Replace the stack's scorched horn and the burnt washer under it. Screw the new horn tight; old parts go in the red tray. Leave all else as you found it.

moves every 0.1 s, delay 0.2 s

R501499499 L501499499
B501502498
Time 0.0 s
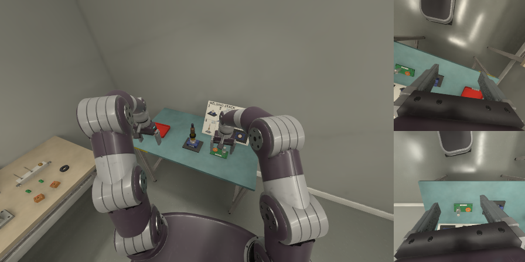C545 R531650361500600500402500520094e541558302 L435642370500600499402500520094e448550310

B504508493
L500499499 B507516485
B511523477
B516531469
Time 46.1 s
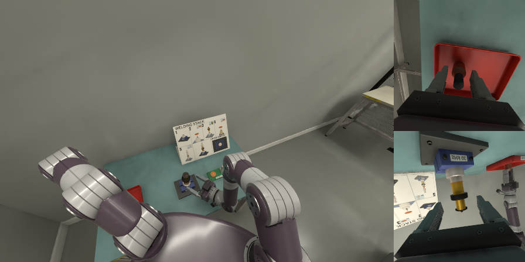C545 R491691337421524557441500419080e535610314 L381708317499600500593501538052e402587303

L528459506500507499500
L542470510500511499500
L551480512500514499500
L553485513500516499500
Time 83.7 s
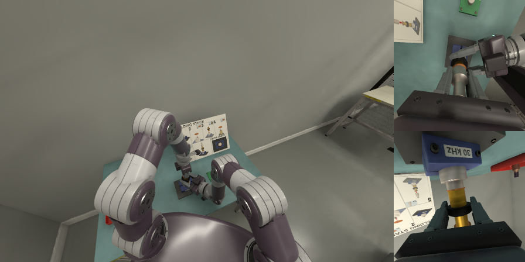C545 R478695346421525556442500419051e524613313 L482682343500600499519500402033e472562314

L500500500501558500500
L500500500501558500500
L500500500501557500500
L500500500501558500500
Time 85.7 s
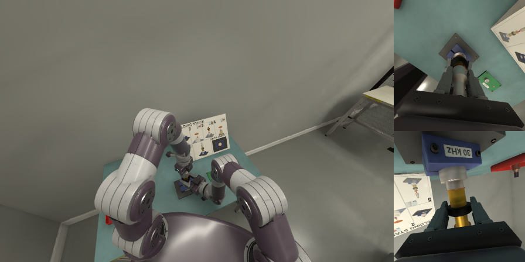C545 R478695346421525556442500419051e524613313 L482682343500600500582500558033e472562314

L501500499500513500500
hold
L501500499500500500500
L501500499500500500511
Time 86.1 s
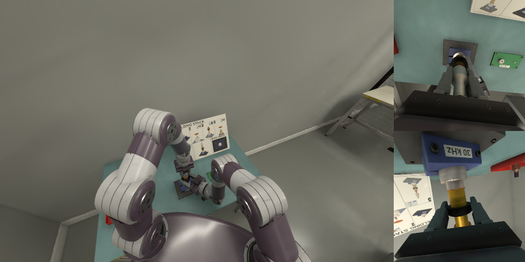C545 R478695346421525556442500419051e524613313 L482682343500600500595500531033e472562314

hold
hold
hold
L500499499500496500500
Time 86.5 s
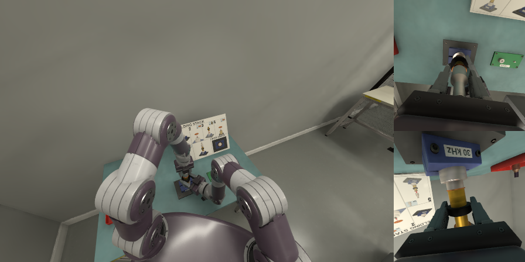C545 R478695346421525556442500419051e524613313 L482683343500600500595500530044e472562314

L500499499500477500500
L500499499500456500500
L500499499500445500500
L500499499500442500500
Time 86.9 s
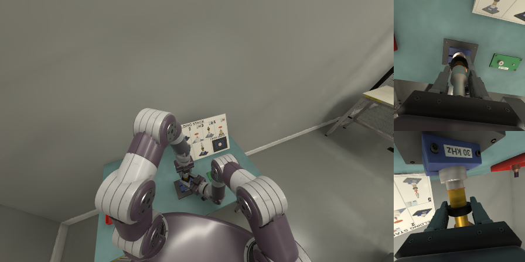C545 R478695346421525556442500419051e524613313 L482683343500600500586500550044e472562314

L500499499500442500500
L501499499500442500500
L501499499500442500500
L500499499500442500500
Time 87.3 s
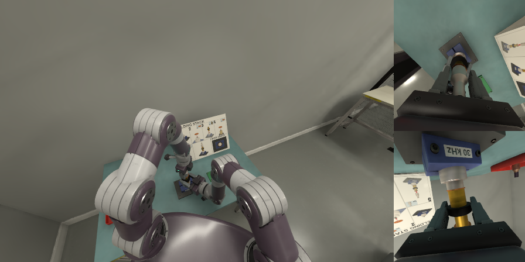C545 R478695346421525556442500419051e524613313 L482682343500600500511500599044e472562314

L500499499500442500500
L500499499500442500500
L500500499500442500500
L500500499500443500500
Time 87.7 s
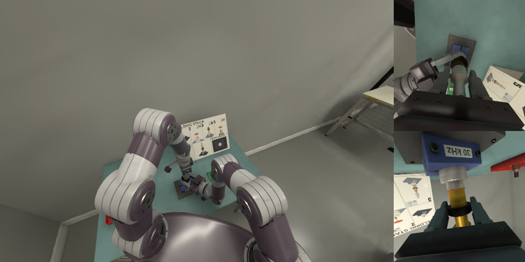C545 R478695346421525556442500419051e524613313 L482682343500600500433500574044e472562314

L501499499500443499500
L501499499500443499500
L500499499500442500500
L500499499500442500500
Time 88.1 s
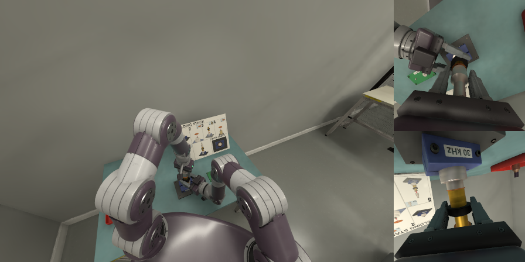C545 R478695346421525556442500419051e524613313 L482682343500600500400500501044e472562314

L500499499500443500500
L500499499500442500500
L500499499500442500500
L501499499500442500500
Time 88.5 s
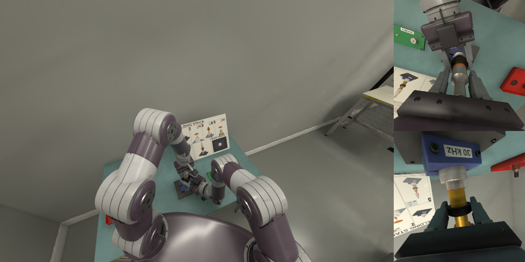C545 R478695346421525556442500419051e524613313 L482682343500600500425499434044e472562314

L501500499500442500500
L500500499500442500500
L500499499501443500500
L500499499501446500500
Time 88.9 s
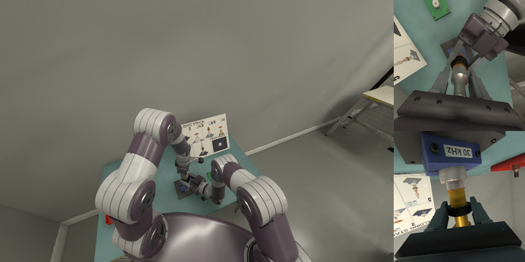C545 R478695346421525556442500419051e524613313 L482683343500600499499499400044e472562314

L501499499500466500500
L500499499500487500500
hold
L500499499500500500460
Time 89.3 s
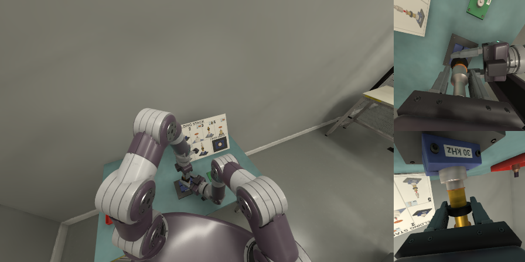C545 R478695346421525556442500419051e524613313 L482682343500600500557500418044e472562314

L501499499500500500460
L500499499500500500467
hold
L500499499500504500500
